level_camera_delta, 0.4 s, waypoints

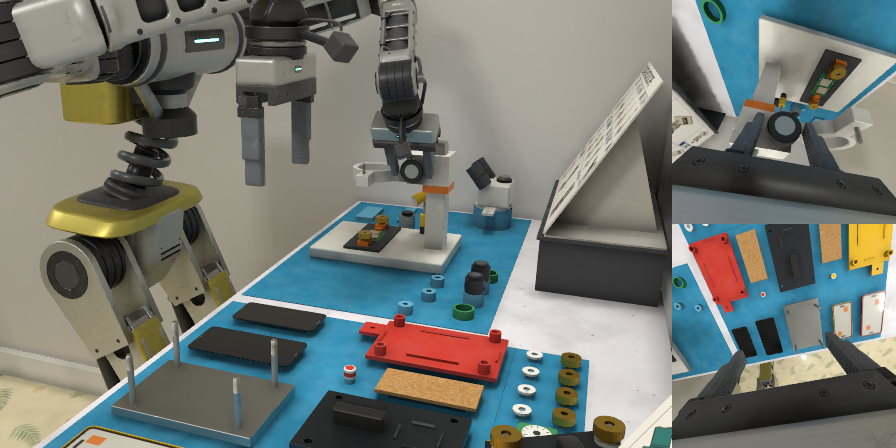R -63 174 796, 0 100 0, -36 0 -93, 110. L 142 287 1270, 21 82 54, -94 1 35, 54. Base. Camera 1211, 0 30 96, 100 -1 0

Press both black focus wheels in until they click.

R500500500 L496486491 B500500500
